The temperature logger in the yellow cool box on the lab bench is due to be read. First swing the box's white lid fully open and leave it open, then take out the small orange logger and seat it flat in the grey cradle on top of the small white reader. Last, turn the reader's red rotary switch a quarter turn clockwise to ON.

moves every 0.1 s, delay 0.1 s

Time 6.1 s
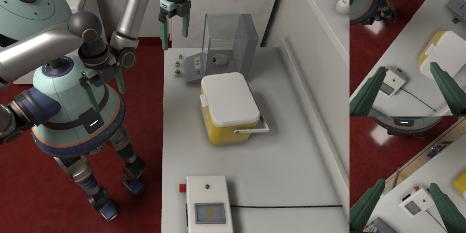C553 R453642368501600500569499572080e390600338 L499629418501600499569500572080e474604475

hold
L504505503500498499500
L510512507500495497500e510510511
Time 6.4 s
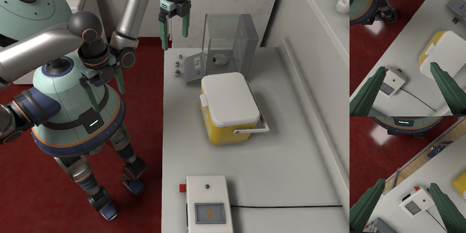C553 R453642368501600500569499572080e390600338 L499629418501600499569500572080e474604475

L520523513500491494500e513517519
L529532519499487491500
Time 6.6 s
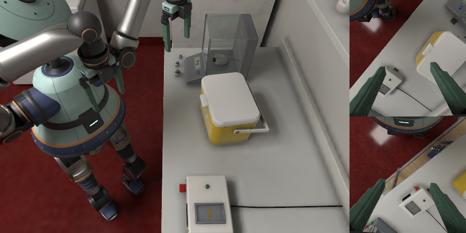C553 R452642368501600500569499572080e390599338 L502632420504600499565498576080e475606477

L533538523499484489500e503521527
L536541525500482489500e501521526
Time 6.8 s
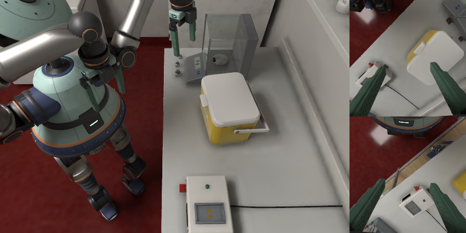C553 R453642368501600500569499572080e389600337 L509640424511599499556494582080e478610483

L537543525500482489500e503523524
L537545525500481488500
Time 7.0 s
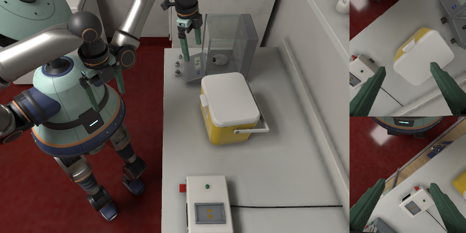C553 R452642368501600500569499572080e390600337 L517649430519598502544490589080e478615488

L534546523500480486500
L529548520500478485483
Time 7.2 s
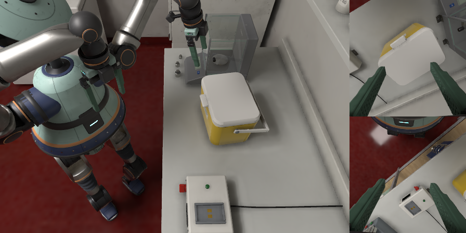C553 R453642368501600500569499572080e389600337 L525659435527596505529487595080e479620493

L520548514499476484500
L510546506499475483461
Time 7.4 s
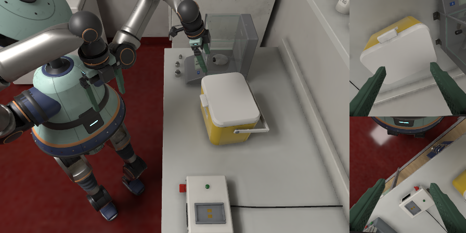C553 R453642368501600500569499572080e390600338 L530670439536593510511485598075e480625497

L498543498500475484500
L487540491500474484460
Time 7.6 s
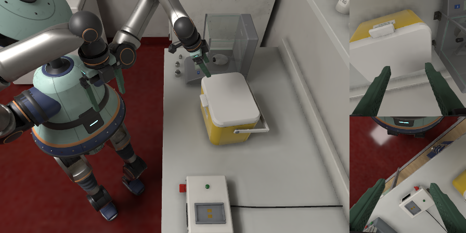C553 R453642368501600500569499572080e390600338 L532680440545587517491485598057e480626497

L480536485499475484466
L475533482498477485500
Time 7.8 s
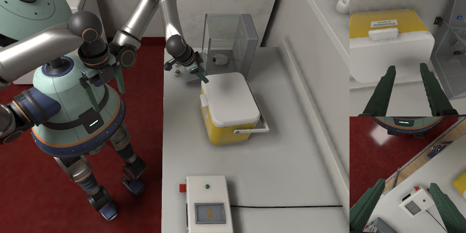C553 R453642368501600500569500572080e390600338 L528688437551581527470487595039e483621491

L475531482498479487466
L479533484498481489500e533499430
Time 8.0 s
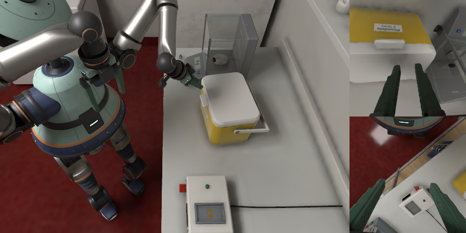C553 R453642368501600500569500572080e390600338 L523695433555576535454492589021e489614477

L485536487498484491500e539522441
L493539492499490494500e539535460
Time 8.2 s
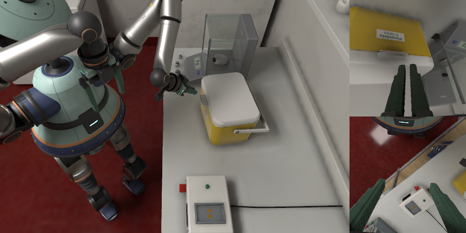C553 R452642368501600500569499572080e390600338 L519703430556571542443497582003e496613461

L501537497499495497500e531538479
L504530500e522531492
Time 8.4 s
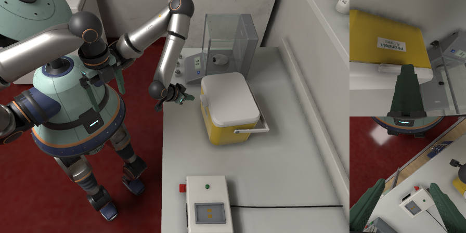C553 R453642368501600500569499572080e390600338 L518711428556569545438499578000e504620451

L504519501e511518498
L502510501
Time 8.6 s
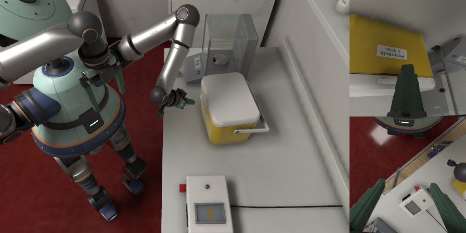C553 R453642368501600500569499572080e389600338 L519717428556569546437500578000e509627449

L500503500
hold
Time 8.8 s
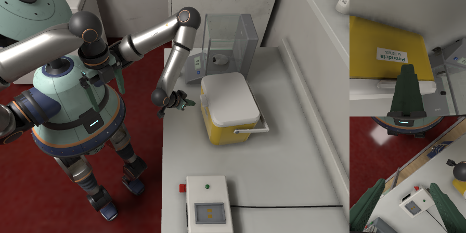C553 R453642368501600500569499572080e390600338 L519719428556569545437500578000e510629448

hold
L507505501
L514510502500499501500
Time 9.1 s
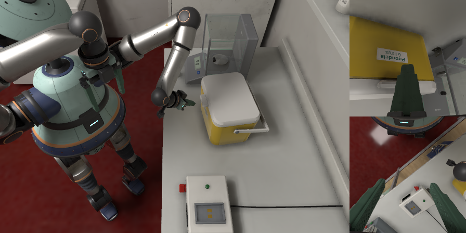C553 R453642368501600500569499572080e390600338 L520719428556569545437500578000e510629448

L518510503
L519505502
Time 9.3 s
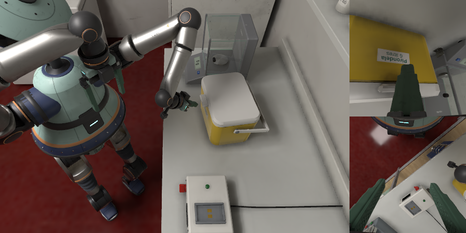C553 R453642368501600500569499572080e390600338 L523721429555570546436500577000e511631449

L515498502
L510491501
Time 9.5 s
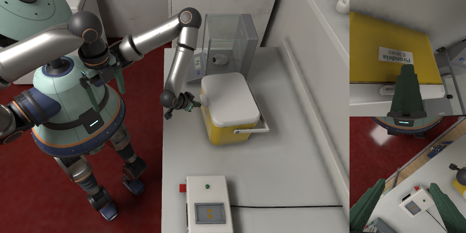C553 R453642368501600500569499572080e390600338 L527722430555570546436499577000e511632451

L505484501500500499500
L503477501501500498500
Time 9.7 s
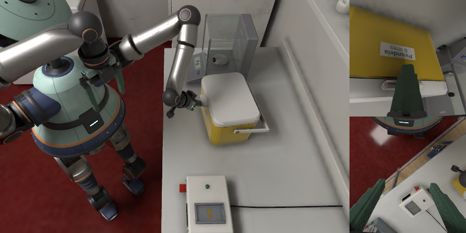C553 R453642368501600500569499572080e390600338 L529719430555570546436500577000e510631453

L503466500502500497500
L506457500502500497500
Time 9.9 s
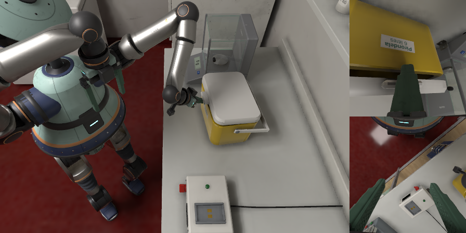C553 R453642368501600500569499572080e390600338 L529714430556569546436500577000e509629455

L512450501503500497500
L519448502503500497500e484486521
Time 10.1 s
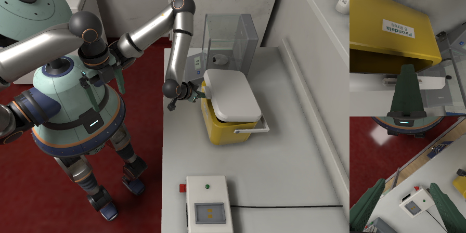C553 R453642368501600500569499572080e390600338 L531704430558567547436500577000e506624459

L527449503503500496500e486490519
L532451504503500496500e488491515
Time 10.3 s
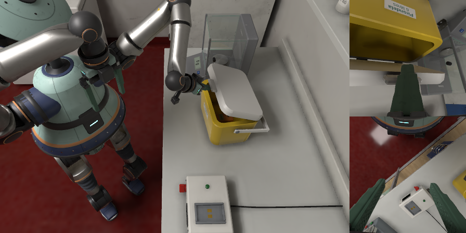C553 R452642368501600500569499572080e390600338 L536692431559565548436500577000e502621463

L537455506504500496500e490493510
L540459506504500496500e493495505
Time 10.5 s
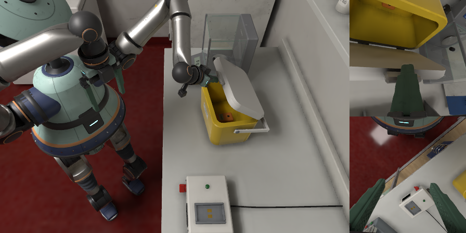C553 R453642368501600500569499572080e390600338 L543682432560562550436500577000e499619467

L545463507504500495500
L549469508504501495500
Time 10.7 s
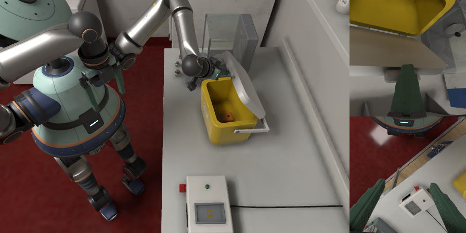C553 R453642368501600500569499572080e390600338 L552673433562559552436500577000e498618468

L551476508503501496500
L552483508503500496500
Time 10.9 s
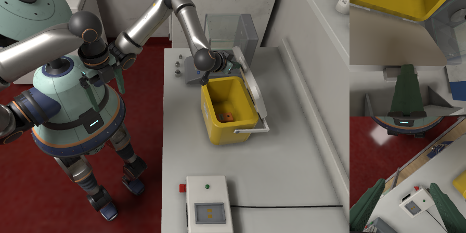C553 R453642368501600500569499572080e390600338 L563667435564556553436500577000e497618468

L548490508503500496500
L541496507503501497500
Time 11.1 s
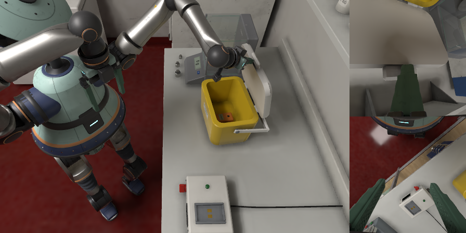C553 R453642368501600500569499572080e390600338 L574663437565553554436500577000e499618466

L532500506502501497500
L525502504
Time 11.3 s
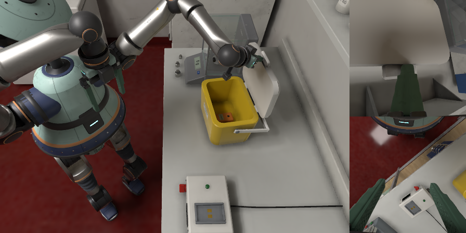C553 R453642368501600500569499572080e390600338 L582662439566551555436499577000e501619463

L521502503501501498500
L520502503
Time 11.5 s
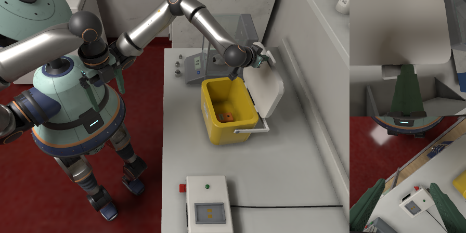C553 R453642368501600500569499572080e390600338 L587663440567550555436500577000e502620461

L520503504501500499500
L520504503501500499500
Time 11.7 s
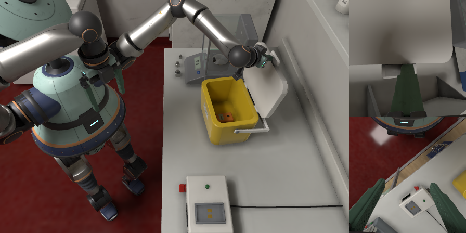C553 R453642368501600500569499572080e390600338 L591663441567549556436500577000e503622460

L518504502
L514503502500500499500
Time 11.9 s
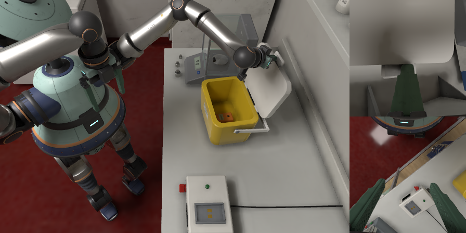C553 R453642368501600500569499572080e390600338 L595664441567548556436499577000e505623457

L508502501500500499500
hold
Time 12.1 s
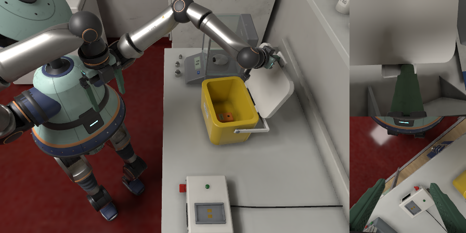C553 R453642368501600500569499572080e390600338 L598664442568548556436500577000e506624456

hold
L500500500
L499500500e501502505
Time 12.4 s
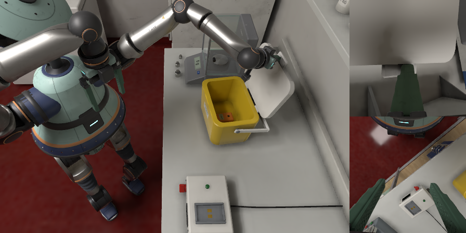C553 R453642368501600500569499572080e390600338 L598665442568547556436500577000e506624455

L490500498
L478500497500500500523
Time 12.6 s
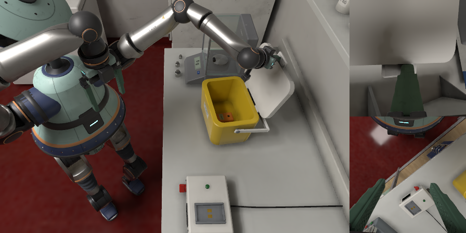C553 R453642368501600500569499572080e390600338 L598664442568547556436500577000e506625456

L464498495
L456498494497498499522
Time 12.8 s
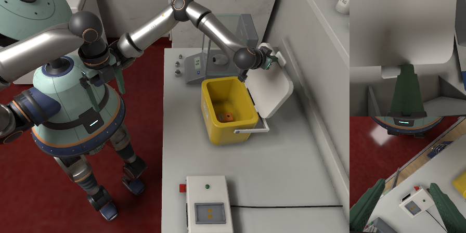C553 R453642368501600500569500572080e390599337 L594665441568547556436500577002e505623458

L465505496490493496500
L480513500482488494500
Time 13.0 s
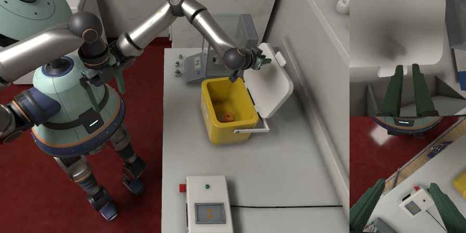C553 R453642368501600500569499572080e390599337 L584664439568548556436502577020e502621462

L492518502478485493500
L496519503476484493500
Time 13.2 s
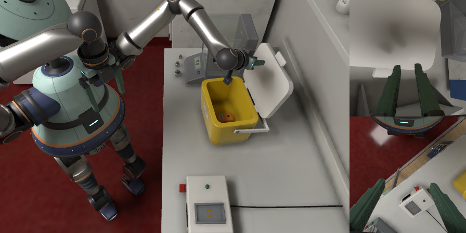C553 R452642368501600500569499572080e390599337 L580667439566551555430515570024e502621465

L496519502476483493500
L496519501477483493500
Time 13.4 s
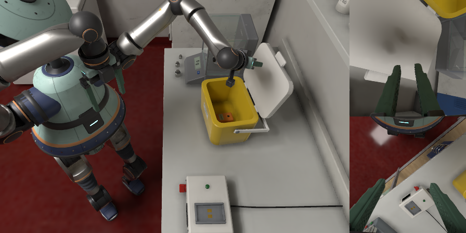C553 R453642368501600500569499572080e390599337 L579671440563558553424530558024e503623467

L496520501477482493500e504515512
L496519501477482493500
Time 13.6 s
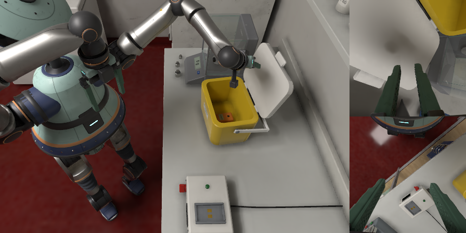C553 R452642368501600500569499572080e390599337 L578675440559563550419543541024e504626469

L495519501478481493500
L495518500478480494500
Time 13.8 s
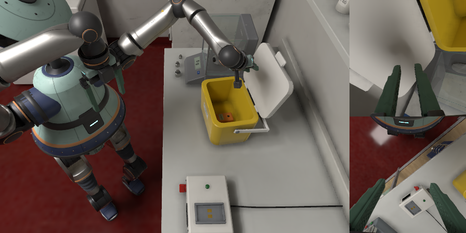C553 R453642368501600500569499572080e390600338 L577679440556569546418553522024e504629472

L495518499479480495500
L495518499479479496500
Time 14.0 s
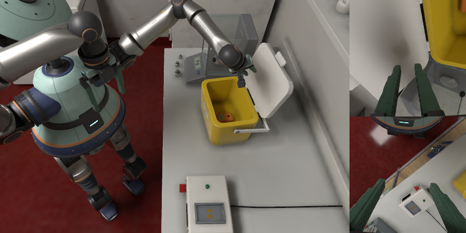C553 R453642368501600500569499572080e390600338 L576683440553573543419558500024e505632474

L494518499479478496500
L494517498480478496500
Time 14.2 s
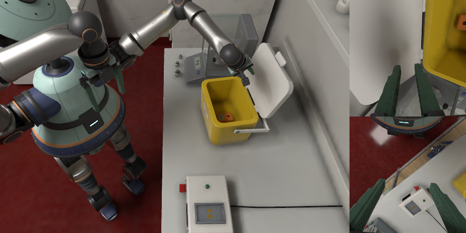C553 R453642368501600500569499572080e390600338 L575687440549578539422559478024e505634475

L494517497481478497500
L494517497482477498500
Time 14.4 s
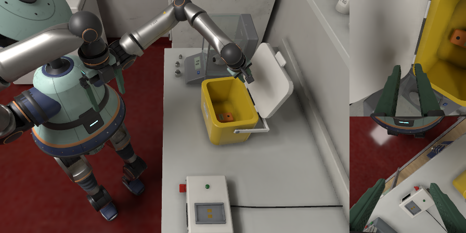C553 R453642368501600500569499572080e390600338 L573691440545582534430556457024e505636477

L494516497482477498500
L494516497482477499500
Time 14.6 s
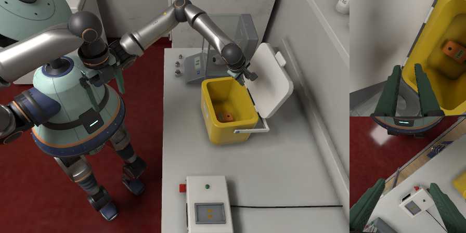C553 R453642368501600500569499572080e390600338 L572695439541586530439550438024e506639479

L493516497482476500500e501515509
L493516496483475500524
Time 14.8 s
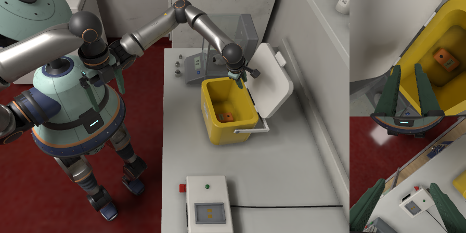C553 R453642368501600500569499572080e390600338 L571698438537590524452541422024e506641480

L493516496484475501500
L493515495484475502540
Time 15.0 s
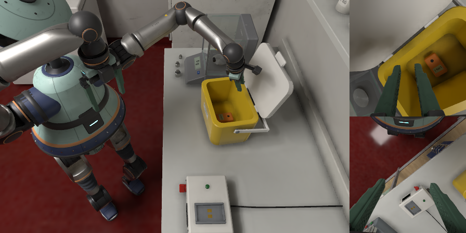C553 R453642368501600500569499572080e390600338 L569702437533592519468530410024e506644482

L493517494484475502539
L493521495486476503538
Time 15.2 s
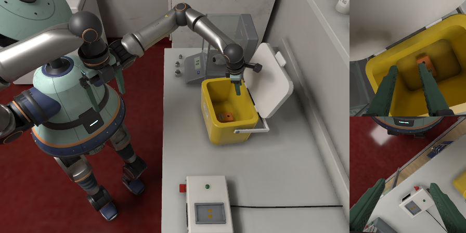C553 R453642368501600500569499572080e390600338 L568705436529595513485518403042e506646484

L494535496489481503500
L496549497492486502500
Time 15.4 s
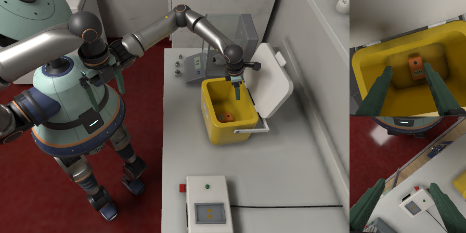C553 R453642368501600500569499572080e390600337 L566709435525597508503507400060e506649485

L498553499496493500500
L499550500e506510494
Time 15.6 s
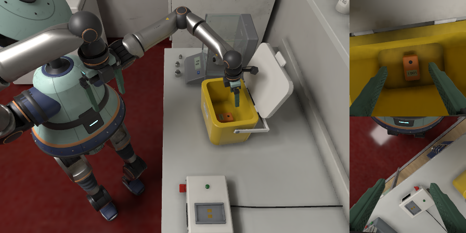C553 R453642368501600500569499572080e390600337 L566720434522597504514501401078e506651485

L499537500
L500524500
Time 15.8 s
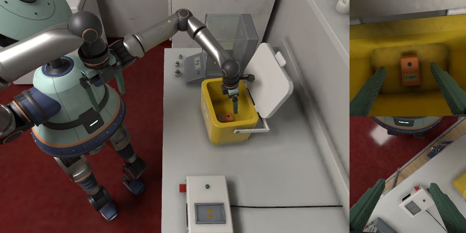C553 R453642368501600500569499572080e390600338 L565731434522597504516500401080e507653484

L500511500
L500503500
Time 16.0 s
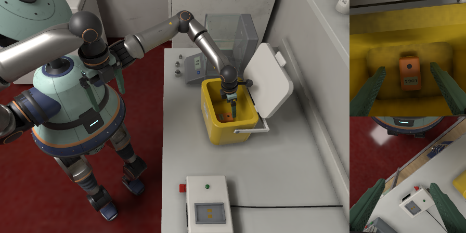C553 R453642368501600500569499572080e390600338 L565737434523597504516500401080e508654483

hold
hold
hold
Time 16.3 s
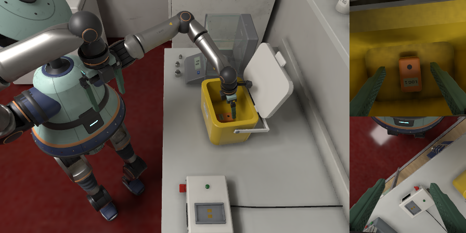C553 R453642368501600500569499572080e390600338 L565738434523597504515500401080e508654483

L500507499500500501495
L501515498500500501490
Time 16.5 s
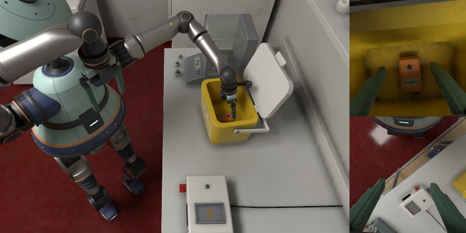C553 R453642368501600500569499572080e390600338 L565738434523597504515500401080e508654483

L501519498
L500520499499500500500
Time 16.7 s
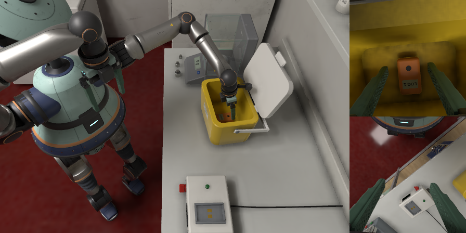C553 R453642368501600500569499572080e390600338 L566742434522597504515500401070e509653481

L500520499e505497489
L500518500e506494486
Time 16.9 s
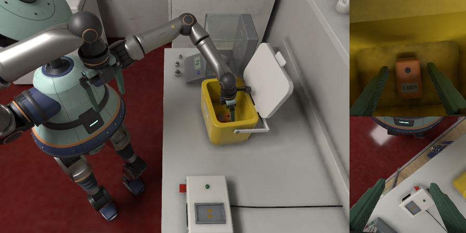C553 R453642368501600500569499572080e390600338 L566746433522598503515500401070e510654479

L500515500e505496488
L499512500500500500460e504499491
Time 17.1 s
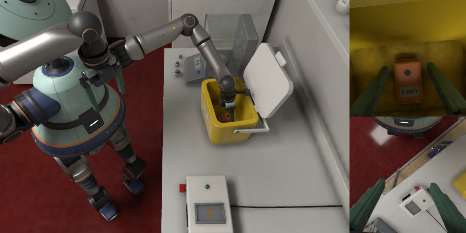C553 R453642368501600500569499572080e390600338 L566750433522597503515500401070e512652476

L499507500500500500460
L500502500500500500460
